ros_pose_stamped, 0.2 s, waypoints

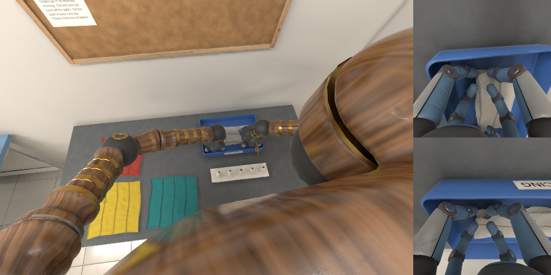R 395 -477 851, 24 -10 -97, 89 41 18, 35, tips 0 -27 179, 26 0 179, 0 27 179, -26 0 179. L 470 -277 850, 24 -10 -97, 90 40 18, 35, tips 0 27 179, 27 0 179, 0 -27 179, -27 0 179. Base. Head -28 64. Camera 90 -34 1860, 38 -20 -90, -46 -89 0
right_pose: {position: {x: 0.3946, y: -0.4772, z: 0.8507}, orientation: {x: 0.543, y: 0.830, z: 0.025, w: 0.126}}
right_gripper: {position: 0.0346}
right_thumb: {thumb_x: 0.0000, thumb_y: -0.0270, thumb_z: 0.1790}
right_index: {index_x: 0.0265, index_y: 0.0000, index_z: 0.1788}
right_middle: {middle_x: -0.0002, middle_y: 0.0272, middle_z: 0.1787}
right_ring: {ring_x: -0.0264, ring_y: 0.0001, ring_z: 0.1787}
left_pose: {position: {x: 0.4701, y: -0.2767, z: 0.8498}, orientation: {x: 0.546, y: 0.828, z: 0.026, w: 0.127}}
left_gripper: {position: 0.0351}
left_thumb: {thumb_x: 0.0000, thumb_y: 0.0275, thumb_z: 0.1792}
left_index: {index_x: 0.0274, index_y: 0.0003, index_z: 0.1790}
left_middle: {middle_x: 0.0003, middle_y: -0.0272, middle_z: 0.1790}
left_ring: {ring_x: -0.0274, ring_y: 0.0001, ring_z: 0.1790}
base: {forward: 0.0000, left: 0.0000, turn_left: 0.000}
head: {pan: -0.480, tilt: 1.119}

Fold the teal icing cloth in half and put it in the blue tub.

right_pose: {position: {x: 0.3942, y: -0.4764, z: 0.8537}, orientation: {x: 0.543, y: 0.830, z: 0.025, w: 0.126}}
right_gripper: {position: 0.0348}
right_thumb: {thumb_x: 0.0000, thumb_y: -0.0270, thumb_z: 0.1785}
right_index: {index_x: 0.0268, index_y: 0.0000, index_z: 0.1789}
right_middle: {middle_x: -0.0002, middle_y: 0.0277, middle_z: 0.1789}
right_ring: {ring_x: -0.0269, ring_y: 0.0001, ring_z: 0.1789}
left_pose: {position: {x: 0.4693, y: -0.2768, z: 0.8528}, orientation: {x: 0.546, y: 0.827, z: 0.026, w: 0.127}}
left_gripper: {position: 0.0353}
left_index: {index_x: 0.0272, index_y: 0.0005, index_z: 0.1794}
left_middle: {middle_x: 0.0003, middle_y: -0.0280, middle_z: 0.1794}
left_ring: {ring_x: -0.0279, ring_y: 0.0000, ring_z: 0.1785}
